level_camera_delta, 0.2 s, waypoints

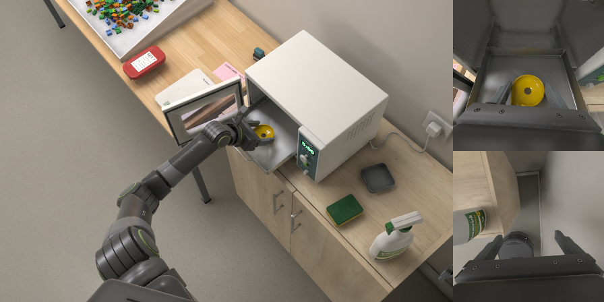R 436 1124 193, 0 100 0, 61 0 -79, 110. L -22 1203 729, 63 66 40, 54 0 -84, 69. Camera 1297, -10 87 48, 99 12 0

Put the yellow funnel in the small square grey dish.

R500500500 L501489497500499499496
